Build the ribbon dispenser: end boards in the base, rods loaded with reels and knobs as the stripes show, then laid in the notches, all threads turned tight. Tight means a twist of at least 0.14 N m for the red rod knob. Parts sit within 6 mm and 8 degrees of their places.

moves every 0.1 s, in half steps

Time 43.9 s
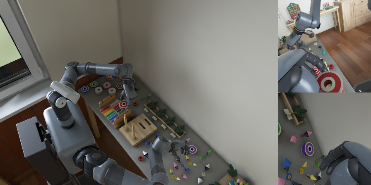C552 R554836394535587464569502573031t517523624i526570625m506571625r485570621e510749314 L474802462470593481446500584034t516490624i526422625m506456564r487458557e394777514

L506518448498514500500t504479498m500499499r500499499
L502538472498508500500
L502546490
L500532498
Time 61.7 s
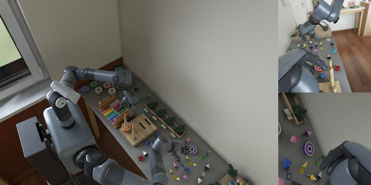C552 R554836394535587465568502573031t517523624i526570625m506571625r485570621e510749314 L477811459470588463420498561048t517498623i527410625m506456575r487460566e387783512

L545476578502468502500
L550486584504464501500
L552492587504462501500
L551492589504462501500
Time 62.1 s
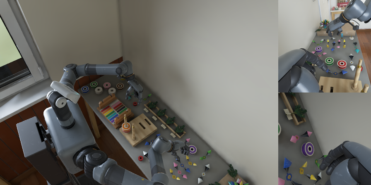C552 R554836394535587465568502573031t517523624i526570625m506571625r485570621e510749314 L488806477479588458407496537048t517498623i527410625m506456575r487460566e388780513

L550492586504462499500
L548494586504462499500
L542496585504464501500
L530504583504464501500
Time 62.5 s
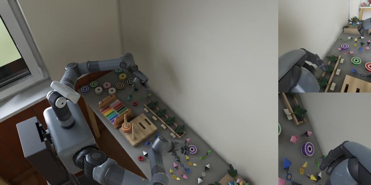C552 R554836394535587465568502573031t517523624i526570625m506571625r485570621e510749314 L499805496491589455401495510048t517498623i527410625m506456575r487460566e391778514

L510518578504462499500e481488503
L488532577504462501500
L468544574504462501500
L458552575504462499500
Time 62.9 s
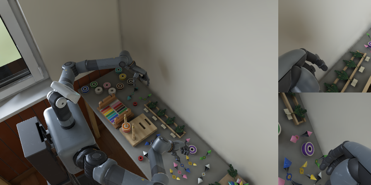C552 R554836394535587465568502573031t517523624i526570625m506571625r485570621e510749313 L499811514504590457402495481048t517498623i527410625m506456575r487460566e385776514

L454554576504462499500
L454554574504462501500
L454554574504462501500
L456556574504462501500
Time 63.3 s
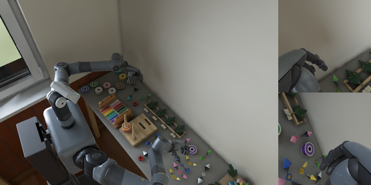C552 R554836394535587465568502573031t517523624i526570625m506571625r485570621e510749314 L489823531516591462412496453048t517498623i527410625m506456575r487460566e373776512

L456554576504462501500
L454554574502464500500
L454554574504462501500
L456554574504462503500
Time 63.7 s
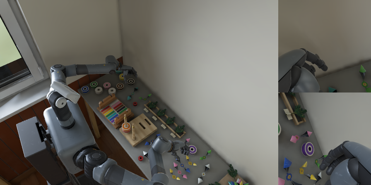C552 R554836394535587465568502573031t517523624i526570625m506571625r485570621e510749314 L480835548526592470429497430048t517498623i527410625m506456575r487460566e368778510

L459554573504464501500
L459554571504464501500
L457554572504462501500
L457554572504462501500
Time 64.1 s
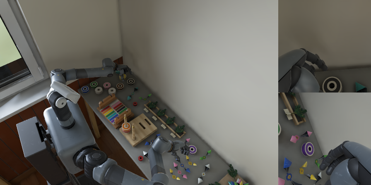C552 R554836394535587465568502573031t517523624i526570625m506571625r485570621e510749314 L471847565532593480451498413048t517498623i527410625m506456575r487460566e367786506

L457554572504462501500
L461548567504464501500e522536489
L469542556504470501500
L478532541502478500500
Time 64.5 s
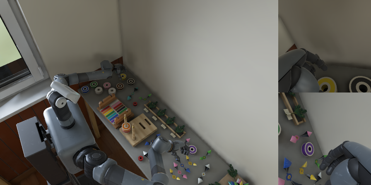C552 R554836394535587465568502573031t517523624i526570625m506571625r485570621e510749314 L463857579536593489473500404048t517498623i527410625m506456575r487460566e371793504

L489516521502488500500
hold
hold
hold
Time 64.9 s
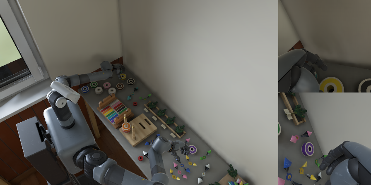C552 R554836394535587465569502573031t517523624i526570625m506571625r485570621e510749314 L461860583536593493480501402048t517498623i527410625m506456575r487460566e372795503

hold
L500508500
L500516500t500497500i500502500
L500524500t500495500i499505500
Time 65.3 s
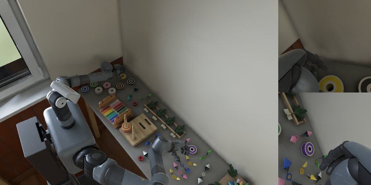C552 R554836394535587465568502573031t517523624i526570625m506571625r485570621e510749314 L461862583536593493480501402046t517497623i527411625m506456575r487460566e373796503

L502526500t500495500
L500524500t500495500i499505500
L500518500t500496500i499505500
L500510500t500496500i499505500
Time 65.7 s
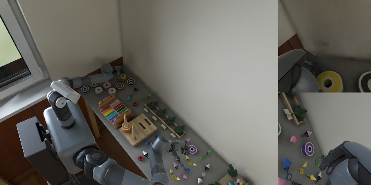C552 R554836394535587465568502573031t517523624i526570625m506571625r485570621e510749314 L461867583536593493480501402038t517491623i527418625m506456575r487460566e375798502

Lt500497500i499505500
Lt500501500i500501500
Lt500493500i499507499m500500499r500500499
Lt501485499i499514498m500500497r500500497
Lt501479498i498519497
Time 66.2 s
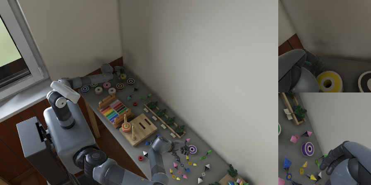C552 R554836394535587465568502573031t517523624i526570625m506571625r485570621e510749314 L461867583536593493480501402035t516490623i527421625m506456573r487460564e376799502

L498498500m500500497r500500497
L500476500t502479497i498520496m500500497r500500497
L503450496500502500500m500500497
L506430485500508500500t504479497m500500497r500500497
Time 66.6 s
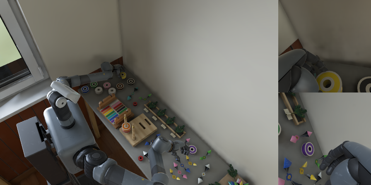C552 R554836394535587464569502573031t517523624i526570625m506571625r485570621e510749314 L462860582536593493479501402034t515489623i526421625m506456569r487460561e373796502

L512420474500514500500m500500497
L522416459500522500500m500500497r500499497e467444519
L530420448500530500500
L534422438498534502500m500500497r500499498
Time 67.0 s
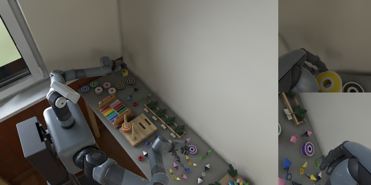C552 R554836394535587465568502573031t517523624i526570625m506571625r485570621e510749314 L466844574535593488464501407034t515489623i526421625m506456566r487459558e366786506

L536422435498536502500
L536422435500538500500
L534424436500536500500t504479498m500499499r500499499
L536424437498536500500
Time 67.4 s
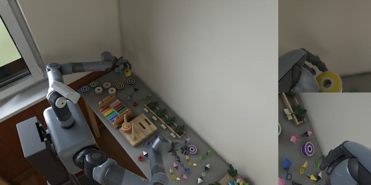C552 R554836394535587465569502573031t517523624i526570625m506571625r485570621e510749314 L474825557528593479438501421034t515489623i526421625m506455564r487458557e363773509

L536424439498536500500
L536424439498536500500
L534428436498534500500
L526440435500534500500
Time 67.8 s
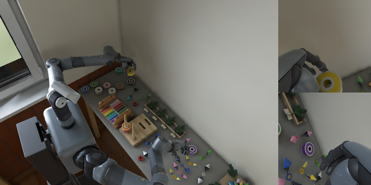C552 R554836394535587465569502573031t517523624i526570625m506571625r485570621e510749314 L481810543522593471420500441034t516489624i526421625m506455563r486458556e365766511

L516456434500536500500
L508474432498536500500
L500490431498536500500
L497496429500538500500
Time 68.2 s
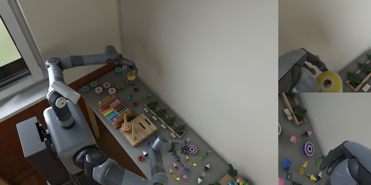C552 R554836394535587465568502573031t517523624i526570625m506571625r485570621e510749314 L482805527513593467406501465034t516489624i526421625m506455563r486458556e365764512

L495500426500538500500
L495500426498536500500
L495500428498536500500
L495498428500536500500e510504503
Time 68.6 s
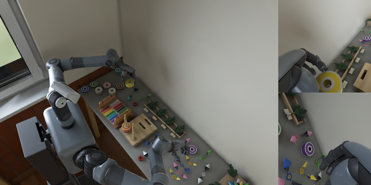C552 R554836394535587465568502573031t517523624i526570625m506571625r485570621e510749314 L480805511503593464400501493034t516489624i526421625m506455563r486458556e366767511

L495498428500536500500t505479497
L495500428498536500500
L495500428498536500500
L497500429500536500500
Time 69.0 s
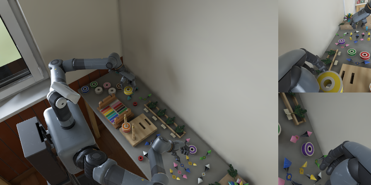C552 R554836394535587465568502573031t517523624i526570625m506571625r485570621e510750313 L478805495494593465402501520035t517489624i526421625m506455563r486458556e369769512

L497500429500536502500
L495500428500536502500
L495500426500536500500
L495500424498536500500
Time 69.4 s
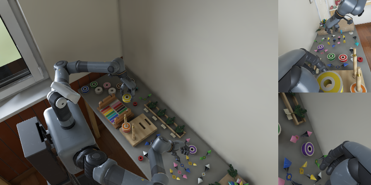C552 R554836394535587465568502573031t517523624i526570625m506571625r485570621e510750313 L477805479484594469411500546035t517489624i526421625m506455563r486458556e375773513

L495498424498536500500
L495498426500536500500
L495500428500536500500t502479497
L494508432500534500500
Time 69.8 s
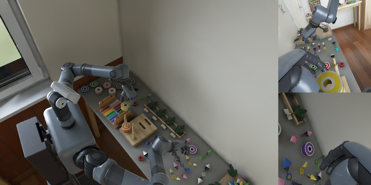C552 R554836394535587465569502573031t517523624i526570625m506571625r485570621e510750313 L475805463476593474428500569035t517489624i526421625m506455563r486458556e385778514

L495514443500528500500
L496520459498520500500
L498524475498512500500
L500516490
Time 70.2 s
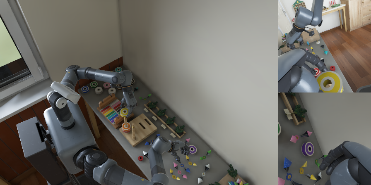C552 R554836394535587465568502573031t517523624i526570625m506571625r485570621e510750313 L474810455472593477437500578034t516489624i526421625m506455563r486458556e391782513

hold
L500500500500500500500
hold
L500500500
L500508500
L500516500
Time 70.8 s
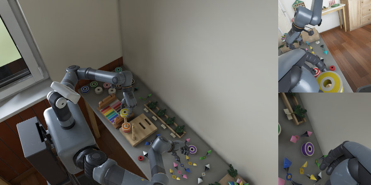C552 R554836394535587465568502573031t517523624i526570625m506571625r485570621e510750313 L474811455472593477438500578034t516489624i526421625m506455563r486458556e391783513

L498526500
L498534500502500500500
L498542498
L500548500
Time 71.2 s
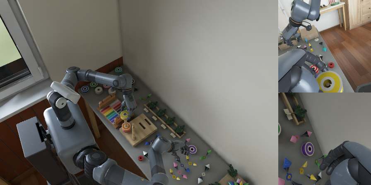C552 R554836394535587465568502573031t517523624i526570625m506571625r485570621e510750313 L474818455472593478438500578034t516489624i526421625m506455563r486458556e390785512

L500556500
L500564500
L500570500500500500500
L500576500
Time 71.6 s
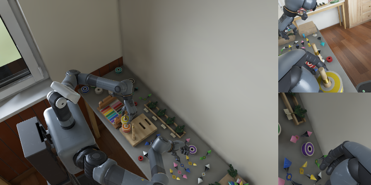C552 R554836394535587465568502573031t517523624i526570625m506571625r485570621e510750313 L474832455472593478438500578034t516489624i526421625m506455563r486458556e389790509

L500572500
L500562500t503484499i499515498
L500546500t501495500i500505500
L500530500t500501500i500499500
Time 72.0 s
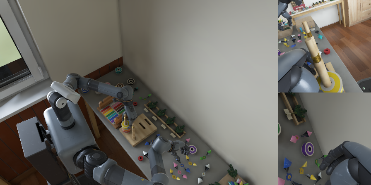C552 R554836394535587465568502573031t517523624i526570625m506571625r485570621e510750313 L474846455472593478438500578035t516490624i527420625m506455563r486458556e389795507

L498514500t500501500i500499500
Lt500501500i500498500
Lt500502500i500498500
Lt500505500i500494500m500500502r500501502
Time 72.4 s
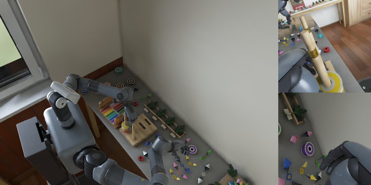C552 R554836394535587465568502573031t517523624i526570625m506571625r485570621e510750313 L474848455472593478438500578039t516492624i527417625m506455564r486458556e389796506

Lt501507500i501492500m500501505r500501505
Lt501505500m500500506r500501505
Lm500500506r500501506
Ri500502500 L500500500m500500506r500501505
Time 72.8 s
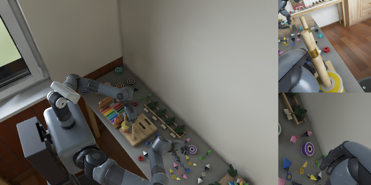C552 R554836394535587465568502573031t517523624i526570625m506571625r485570621e510750313 L474848455472593478438500578049t517498624i527410625m506455571r487459563e388796506

Rt500493501i501509501m500493497r500496498 Lr500501504
Rt500480502i502521502m500481480r501482488 Lm500501503
Rt500471499i503528499m500474462r502470467 Lr500500501
Rt500472497i502525497m500481460r501475457 Lr500500501
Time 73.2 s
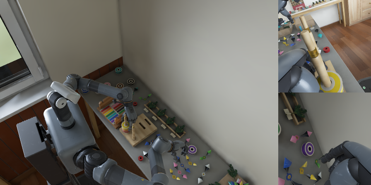C552 R554836394535587465568502573054t517500625i528595626m506546596r487545598e510750313 L474848455472593478438500578048t517498624i528410625m506456574r487460566e389796506

Rm500494472r500489463
Rm500500487r500499481
Rm500500495r500499493
Rr500501495
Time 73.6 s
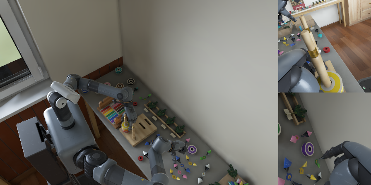C552 R554836394535587465568502573071t516487622i529605624m506544576r487540570e510750313 L474848455472593478438500578048t517498624i528410625m506456575r487460567e389796506

R501500504502504500500t500504501i499491501m500500499 L500488500
R504500513508510501500t500510501i498486501r500501498 L500464500
R505500523514516502500t500510502i499487501 L500436500e502470514
R506500529519522505500t500507501i499495500 L500414500
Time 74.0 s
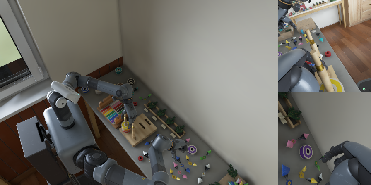C552 R555836398530590468575498566054t517497624i528591625m506544575r487540567e511751315 L474837455472594478438500578048t517498624i528410625m506456575r487460567e389792508

R507502533521526505500t500506500i500498500 L500398500
R507502535524528504500t500504500 L500394500
R507500535524528504500t500503500 L499400508
R507500535523528506500t500505500i499493500m500500499r500500499 L494418523
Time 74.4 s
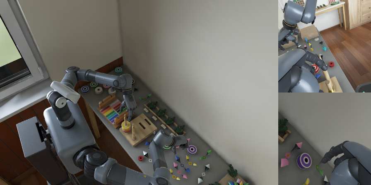C552 R556836406521595479588491547049t517502624i527590625m506544575r487540567e514755320 L474815456472594478438500578048t517498624i528410625m506456575r487460567e390784512

R509502536523528506500t500501500i500499500m500499500r500500499e510514528 L491440545
R507502535524528504500i500501500m500499500r500499500e510514528 L489466571500496502500
R506502537524528504500r500500501 L486486591500490502500
R506502537523528506500 L482496603498484500500
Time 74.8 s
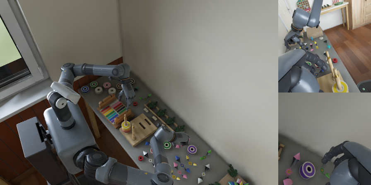C552 R558837415514599493596488525047t517503624i527589625m506543575r487540567e516758326 L472809473473593477434500575048t517498624i528410625m506456575r487460567e384779514

R505498535523528506500i500501500m500501500 L480498606500478500500
R500502528524528504500 L480502606500474502500e452468497
R490502525524528504500 L481500596500474502500
R477504519523528506500 L486500577502478500500
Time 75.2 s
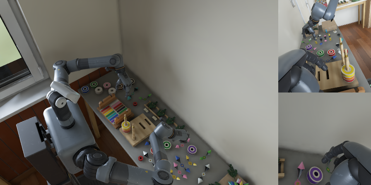C552 R557838422510599508599489501048t517502624i527590625m506544575r487540567e517763330 L468809495478593471421500561048t517498624i528410625m506456575r487460567e374772513

R462504512523528506500 L492500551502484500500
R453502505524528504500 L496500524
R447504502524528504500
R447504502523528506500 L501500496500500500500
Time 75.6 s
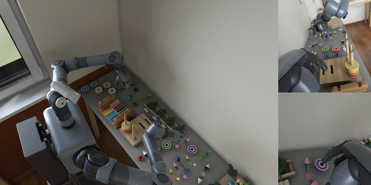C552 R546838423511597524597495478048t517502624i527590625m506544575r487540567e515768330 L467809500479593471418500557048t517498624i528410625m506456575r487460567e372771513

R451514503521526505500e496522501
R461532502516522504500
R471554502512514504500
R486574502506508501500 L500500500
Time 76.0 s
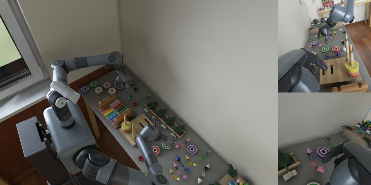C552 R539847424512594533593501464048t517502624i527590625m506544575r487540567e514775330 L467809500480593471417500556048t517498624i528410625m506456575r487460567e372771513

R494582499e490540515
R498576500502500500500e492532515
R500554500e495520509
R498526498e495512503
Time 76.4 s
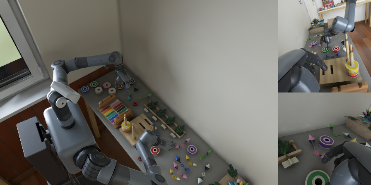C552 R538860424512593534593501463048t517502624i527590625m506544575r487540567e512782334 L467809499479593471418500557048t517498624i528410625m506456575r487460567e372771513

hold
R500498500
hold
R500504500
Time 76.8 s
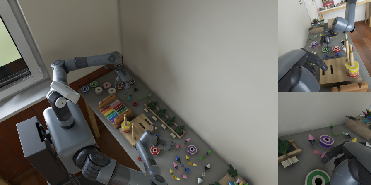C552 R538861424512593534593501463048t517502624i527590625m506544575r487540567e512783334 L467809499480593471418500557048t517498624i528410625m506456575r487460567e372771513

R500512500
R500518500t500504500i499496500
R500524500
R500526500i499496500
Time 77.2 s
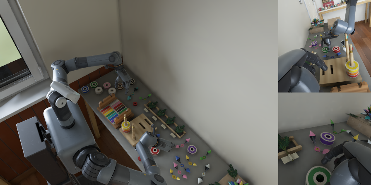C552 R538866424512593534593501463043t517505624i527586625m506544575r487540567e511785334 L467809499480593471417500557048t517498624i528410625m506456575r487460567e372771513

R500522500t500503500i500496500
R500516500t500503500i500496500
Rt500503500i500495500
Ri500495500
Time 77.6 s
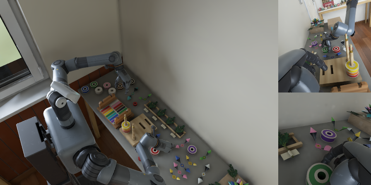C552 R538868424512593534593501463038t517508624i527582625m506544575r487540567e510787335 L467809499480593471418500557048t517498624i528410625m506456575r487460567e372771513

Rt500502500i500495500
Rt500498500i500499500
Rt500505500i499494499m500500499r500500499
Rt501514499i499487498m500500497r500500497
R500488500t501521498i498482497
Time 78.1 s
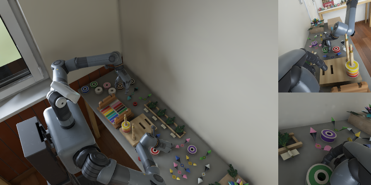C552 R538868424512593534593501463036t516509624i526578625m506544574r487540566e510787335 L467809499480593471418500557048t517498624i528410625m506456575r487460567e372771513

R500462500m500500497r500500497e509478493
R500434500t502521497i498480496m500500497r500500497e514464488
R498414502t503521498m500500497r500500497e515458484
R497404508498496500500t504520498m500500497r500500497e514454486
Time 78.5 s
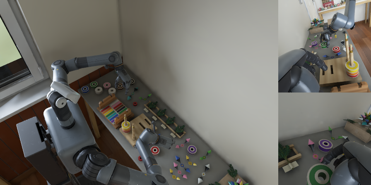C552 R538853425512593534593501464034t515511623i526578625m506544569r487540562e513780332 L467809499479593471418500557048t517498624i528410625m506456575r487460567e372771513

R497402520498488500500m500500497r500500497e513454492
R495404536500480500500e512456498
R492412551500474500500m500500497r500501497e513460510
R488418563500468500500e513458518
